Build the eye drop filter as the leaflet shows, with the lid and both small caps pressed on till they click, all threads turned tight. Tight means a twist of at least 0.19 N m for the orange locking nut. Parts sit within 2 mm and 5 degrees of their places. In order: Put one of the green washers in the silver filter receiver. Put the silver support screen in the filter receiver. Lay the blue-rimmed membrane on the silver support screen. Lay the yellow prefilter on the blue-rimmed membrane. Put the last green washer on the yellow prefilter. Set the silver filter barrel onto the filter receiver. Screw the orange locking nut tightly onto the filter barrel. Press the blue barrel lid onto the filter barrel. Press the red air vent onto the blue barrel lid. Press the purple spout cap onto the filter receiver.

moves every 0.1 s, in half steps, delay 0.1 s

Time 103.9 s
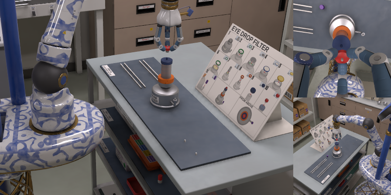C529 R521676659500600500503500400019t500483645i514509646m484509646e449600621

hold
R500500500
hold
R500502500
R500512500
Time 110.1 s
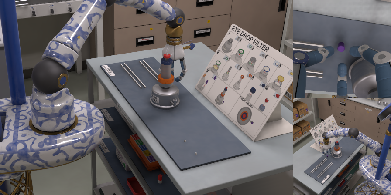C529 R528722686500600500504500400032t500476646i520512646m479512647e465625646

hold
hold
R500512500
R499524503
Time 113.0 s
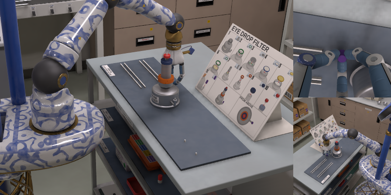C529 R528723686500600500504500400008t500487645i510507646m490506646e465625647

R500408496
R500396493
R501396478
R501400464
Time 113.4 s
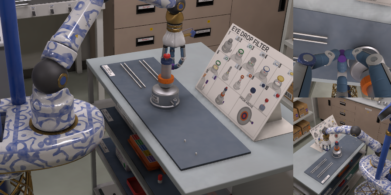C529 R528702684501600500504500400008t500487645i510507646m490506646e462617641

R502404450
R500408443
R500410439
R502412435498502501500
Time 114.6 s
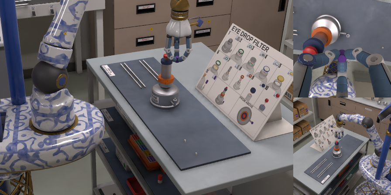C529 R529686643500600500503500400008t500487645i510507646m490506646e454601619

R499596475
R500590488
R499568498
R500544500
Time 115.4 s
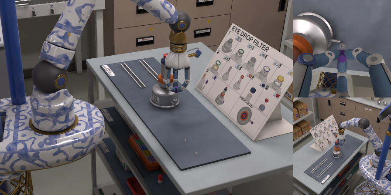C529 R529708639500600500503500400008t500487645i510507646m490506646e460605623

hold
hold
R499510498
R498522497
R499524498
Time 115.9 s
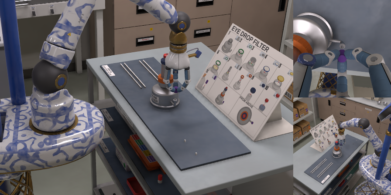C529 R529711639500600500503500400008t500487645i510507646m490506646e461605624

R499520498
R500518500
R500518500
R500516500
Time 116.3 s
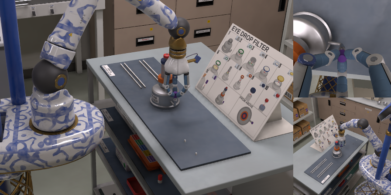C529 R529715639500600500503500400008t500487645i510507646m490506646e462607625

R499514498
hold
R500504500
R500504500
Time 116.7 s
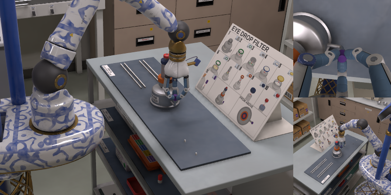C529 R529717639500600500503500400008t500487645i510507646m490506646e463607625

hold
hold
R500512500
R500520500
R500524500
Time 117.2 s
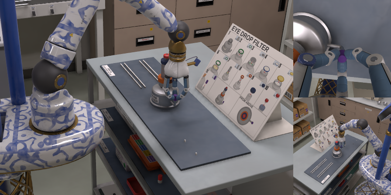C529 R529717639501600500503500400008t500488645i510507645m490506645e463608625

R500526500
R500528500
hold
R498522501
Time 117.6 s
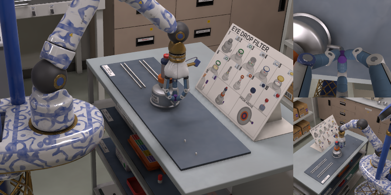C529 R529717639501600500503500400008t500488644i510507645m490506645e464608626

R498514501
R500508500
R500502500
R500498500
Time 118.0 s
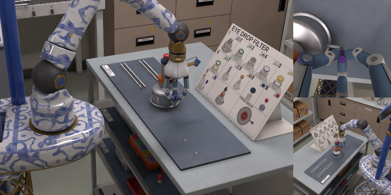C529 R529717639500600500503500400008t500488645i510507645m490506645e463608625

R500496500
R500494500
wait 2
Rt500515492i481489487m520489487
Rt500500499i499500500m501500500
R498494501t500499500i501500500m499500500
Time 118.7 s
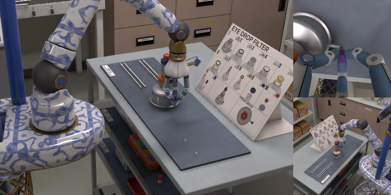C529 R529717639500600500503500400011t500486645i511507646m489506646e463607625

Rt500499499i501500499m499500499
Rt500499500i501500499m499500499
Rt500498500i501501499m499501499
Rt500491501i508505500m491505500
Rt500490501i510505500m491506500
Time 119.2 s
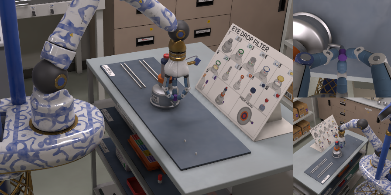C529 R529716639500600500503500400016t500484645i514509646m487508646e463607625

Rt500493501i507504501m492504501
Rm496502501
Rt500499500
hold
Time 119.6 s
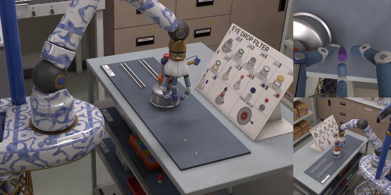C529 R529716639500600500503500400035t500475646i522513647m478513647e463607625

R499490498
R501474497
R500458488
R499446468
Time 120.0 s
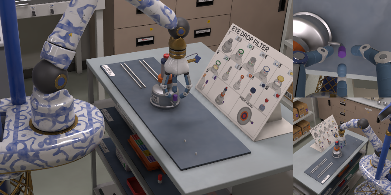C529 R529711638500600500503500400036t500474646i522513647m478513647e461605623

R498440447
R496440437
R497442434
R497444438
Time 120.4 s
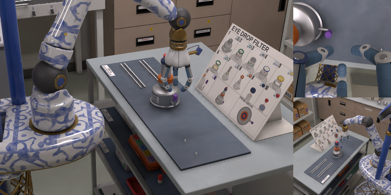C529 R529697624501600500503500400036t500474646i522513647m478513647e455599614

R498454447
R497466462500500500500
R500480477
hold
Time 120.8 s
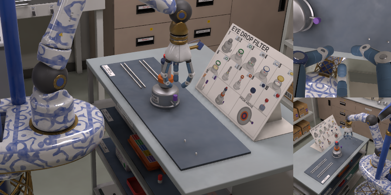C529 R528690617501600500503500400036t500474646i522513647m478513647e452597609

hold
hold
hold
hold
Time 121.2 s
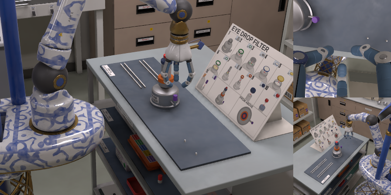C529 R528690617501600500503500400036t500474646i522513647m478513647e452597609

hold
hold
hold
hold
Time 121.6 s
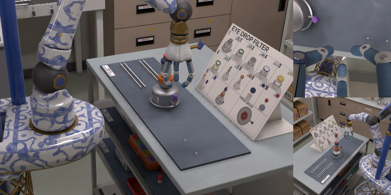C529 R528690617500600500503500400036t500474646i522513647m478513647e452597609

hold
hold
hold
hold
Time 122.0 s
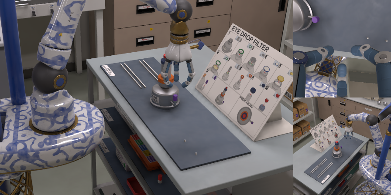C529 R528690617500600500503500400036t500474646i522513647m478513647e452597609

done
